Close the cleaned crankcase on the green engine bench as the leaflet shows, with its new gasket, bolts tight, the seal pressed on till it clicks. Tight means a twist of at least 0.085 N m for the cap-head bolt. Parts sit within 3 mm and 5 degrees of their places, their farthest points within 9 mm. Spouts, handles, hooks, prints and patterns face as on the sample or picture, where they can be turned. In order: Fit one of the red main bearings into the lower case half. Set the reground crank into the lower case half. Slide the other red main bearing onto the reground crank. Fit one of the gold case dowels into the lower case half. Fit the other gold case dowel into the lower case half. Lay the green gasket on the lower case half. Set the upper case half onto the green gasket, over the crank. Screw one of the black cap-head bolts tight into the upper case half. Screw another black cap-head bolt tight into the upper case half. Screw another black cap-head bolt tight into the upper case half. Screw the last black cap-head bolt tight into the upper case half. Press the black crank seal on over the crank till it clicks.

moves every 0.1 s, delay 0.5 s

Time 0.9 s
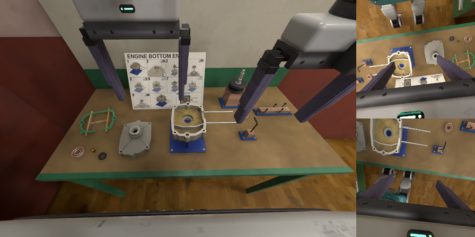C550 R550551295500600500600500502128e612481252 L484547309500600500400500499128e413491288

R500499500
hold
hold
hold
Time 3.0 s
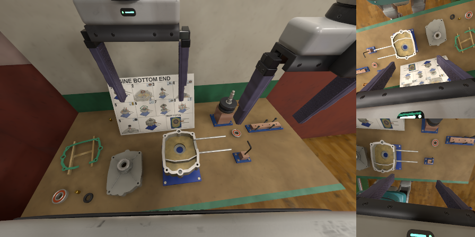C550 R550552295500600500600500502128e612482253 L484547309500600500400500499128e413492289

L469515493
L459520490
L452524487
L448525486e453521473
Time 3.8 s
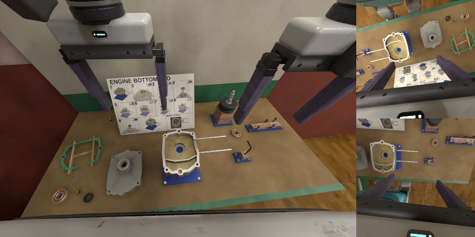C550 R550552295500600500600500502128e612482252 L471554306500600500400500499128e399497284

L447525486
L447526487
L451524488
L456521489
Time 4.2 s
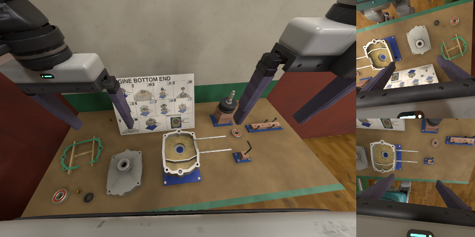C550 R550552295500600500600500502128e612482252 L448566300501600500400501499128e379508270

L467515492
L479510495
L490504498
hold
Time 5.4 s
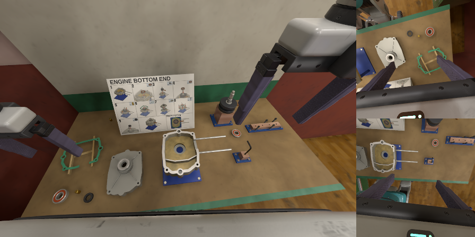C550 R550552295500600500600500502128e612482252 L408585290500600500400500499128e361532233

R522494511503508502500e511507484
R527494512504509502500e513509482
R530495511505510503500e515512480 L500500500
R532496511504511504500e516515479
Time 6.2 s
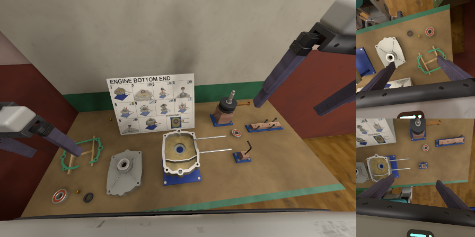C550 R564548302496600509599506485128e619486243 L409585290500600500400500499128e361532233

R533512507501510507500e514529488
R529517506501508507500e513533491
R524522506500507507500e512536495
R519526507499505507500
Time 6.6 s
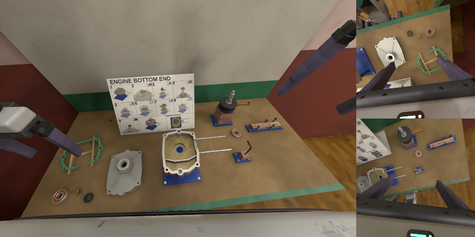C550 R580547306489598516594516469128e626494234 L409585290500600500400500499128e361532233

R512528509498503507500e508536505
R505530511498501506500e505533513
R499532512497499505500e504532517
R493532513497497504500e501531523
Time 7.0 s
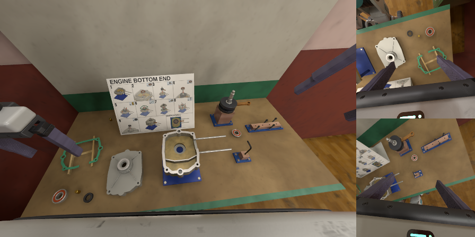C550 R594554309480596520586527456128e633509229 L408585290500600500400500499128e361532233

R487530515497495502500e498528526 Le500499501
R483527516497494501500e496523530
R481523517497492499500e494518532
R480523515497491497500e492513532
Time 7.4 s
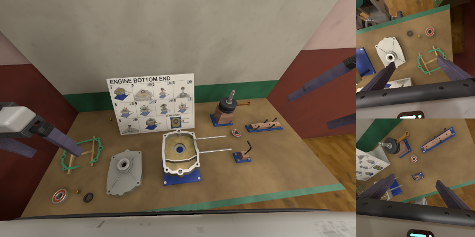C550 R598567313470594518581535452128e636525231 L408585290500600500400500499128e361532233

R479519516498491495500e491507531
R480515516498491494500e489503532
R483512515499491493500e488499531
R485510514500492492500e488495528
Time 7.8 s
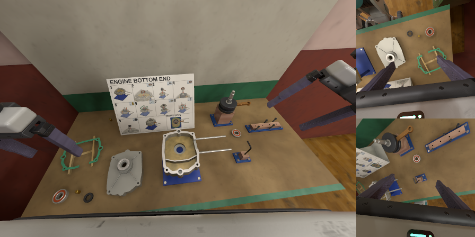C550 R592580320465593510583536457128e636538242 L409585290500600500400500499128e361532233

R488507513500492491500e488495525
R490504512500493491500e488492523
R493503512501494492500e489489520
R496501511501494492500e490488517
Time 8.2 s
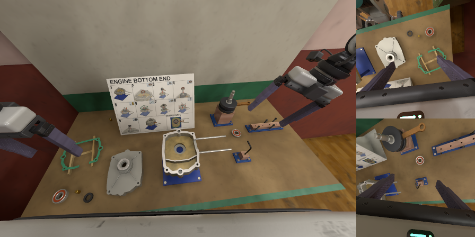C550 R583588327471596502591528469128e632542257 L409585290500600500400500499128e361532233

R497499509501495492500e491490514
R498498508501496493500e492492512
R499499507501497494500e494494509
R500499506501498495500e495495505
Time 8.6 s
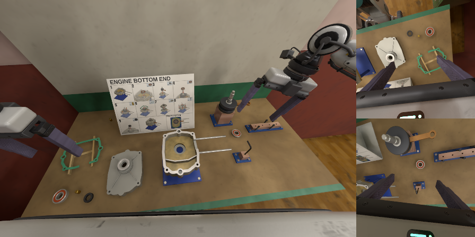C550 R579591332483599499596516478128e626539269 L409585290500600500400500499128e361532233

R500499503e496495505
R500499501500499499500
hold
hold
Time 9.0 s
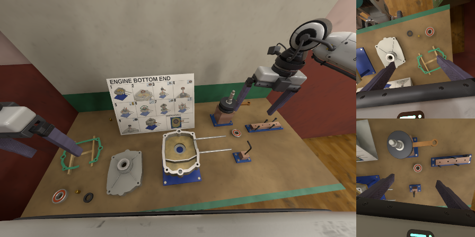C550 R577590337496600499599504487128e622534276 L409585290500600500400500499128e361532233

R500507500503500500500
R500517500505500500460
R501529500505500499460
R500539500505500499460
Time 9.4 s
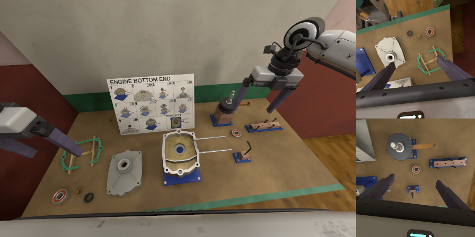C550 R577590338500600500599500489128e620533278 L409585290500600500400500499128e361532233

R500547500504500500460
R500550500503500500476
R500547500502500500500
R500539500
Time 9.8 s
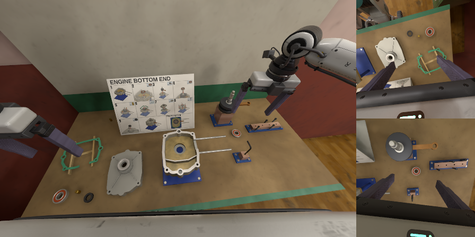C550 R577595339500600505599500489126e622534276 L409585290500600500400500499128e361532233

R500528500501500500500
R500518500
R500509500
hold
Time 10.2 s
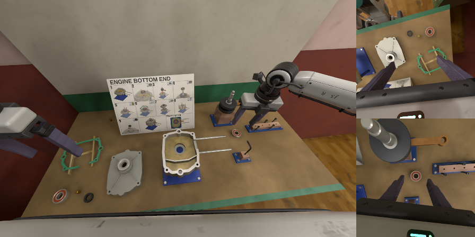C550 R577614339501600509599500489070e623541274 L408585290500600500400500499128e361532233

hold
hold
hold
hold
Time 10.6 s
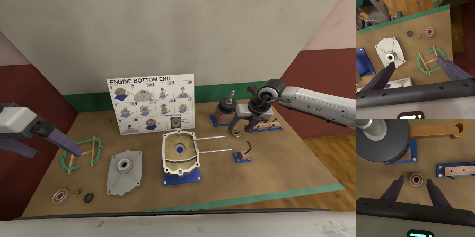C550 R577628339501599511599500489070e622546274 L408585290500600500400500499128e361532233

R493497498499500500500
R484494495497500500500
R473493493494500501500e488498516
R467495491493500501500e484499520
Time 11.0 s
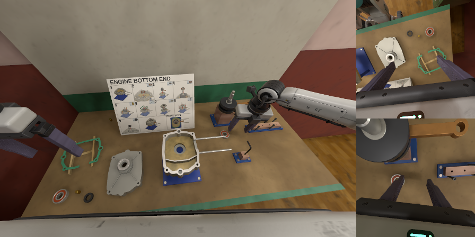C550 R577628339501599511599500489070e622546274 L409585290500600500400500499128e361532233

R474501492495500500500e486502516
R484507495497500500500
R493506498
hold
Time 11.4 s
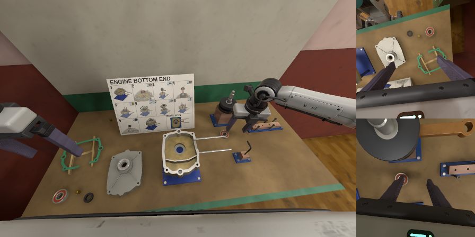C550 R574626338501600509599500489070e621546276 L408585290500600500400500499128e361532233

hold
hold
R500507503500500500489
R499513505
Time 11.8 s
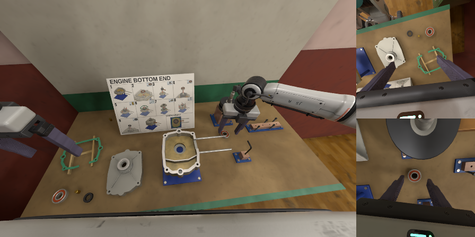C550 R563626335501600501599500489070e615546282 L409585290500600500400500499128e361532233

R499514504499500501500
R500513503
R500509501
R500505500
hold
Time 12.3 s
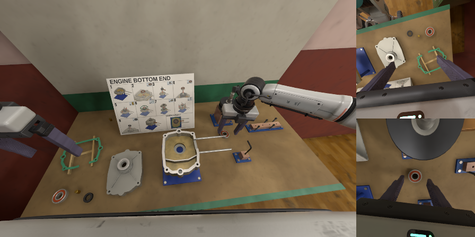C550 R562627335500600501599500489070e615547283 L409585290500600500400500499128e361532233

R500501500
R500500500500500500460
R500500500500500500460
R500500501501500500460
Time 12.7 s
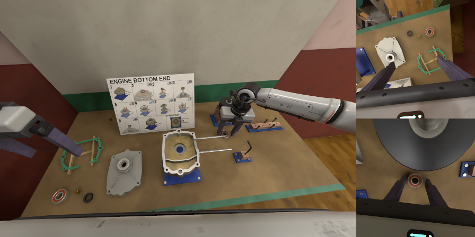C550 R562633336499600500599500489059e613549284 L409585290500600500400500499128e361532233

hold
R500500500500500500460
R500500499500500500490
R500500500500500500490
R500500500500500500490
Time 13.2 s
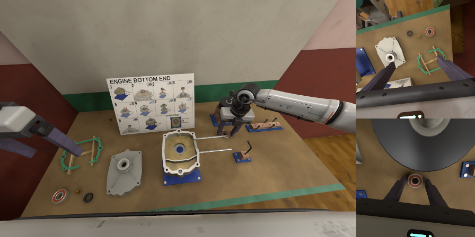C550 R562634336499600500599500489059e613550284 L409585290500600500400500499128e361532233

hold
hold
hold
hold
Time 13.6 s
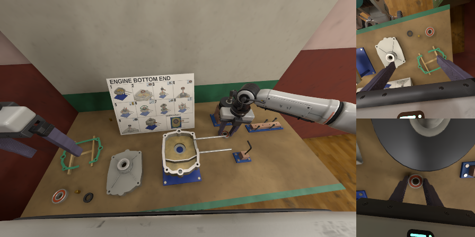C550 R562634336500600500599501489046e613550284 L409585290500600500400500499128e361532233

R500492500
R500481500
R498466499
R495454497
R489448494
R481448490
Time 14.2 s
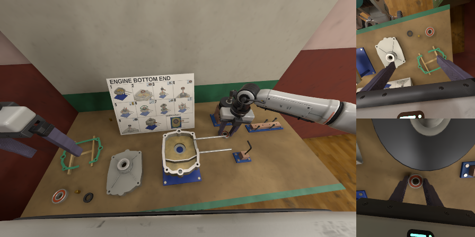C550 R562634336500600500599500489046e613550284 L409585290500600500400500499128e361532233

R471453485499500499500
R464459481
R459467479e480483518
R455473477
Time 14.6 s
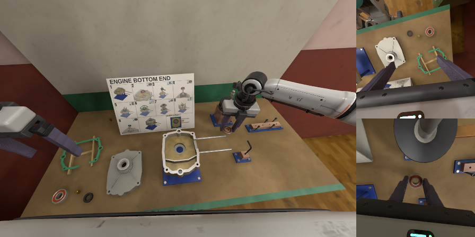C550 R561620336499600501599501489046e615544283 L408585290500600500400500499128e361532233

R452481474
R449487474
R449494474
R449501473
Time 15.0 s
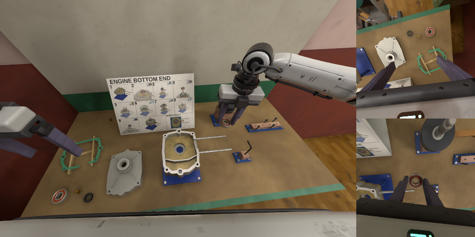C550 R549599330500600501599500489046e611537288 L409585290500600500400500499128e361532233

R450510474
R455518477
R470526484
R484531492
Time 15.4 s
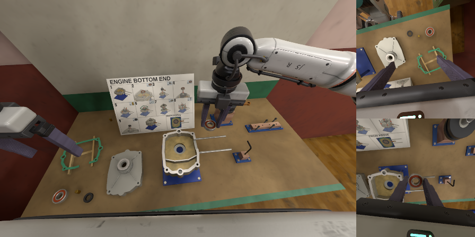C550 R527590319501600500599499489046e598532297 L409585290500600500400500499128e361532233

R494527497
R499519499
R500510500
hold
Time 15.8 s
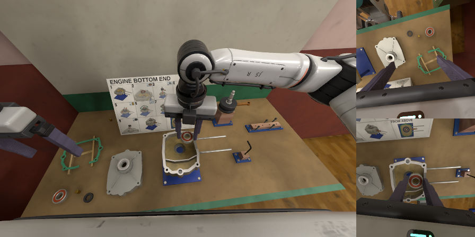C550 R506594308501600500599499489046e580534305 L409585290500600500400500499128e361532233

hold
hold
R501503501
R501506502
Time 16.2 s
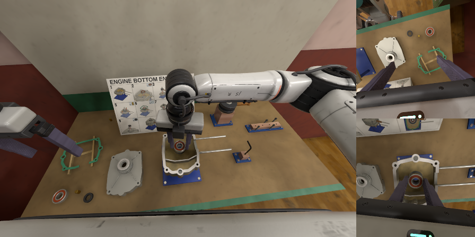C550 R501606305500600500599500489046e576540305 L409585290500600500400500499128e361532233

R500508502
R500508501
R500508500
R501511500
R501512500
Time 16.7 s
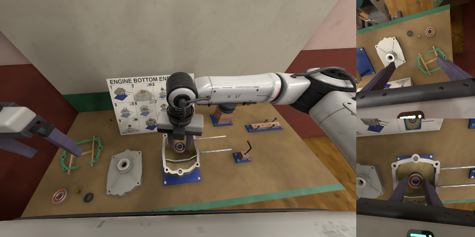C550 R501607306500600500599500489046e576541305 L409585290500600500400500499128e361532233

R501513500
R501513500
hold
hold
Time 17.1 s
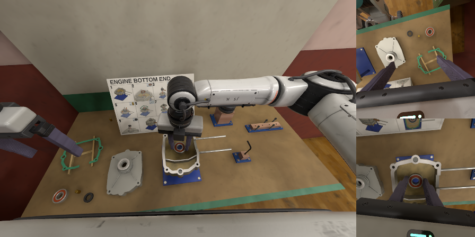C550 R501609306499600500599501489046e576542306 L408585290500600500400500499128e361532234

R500508500
R500506500
R501503500
R501501500500500500510
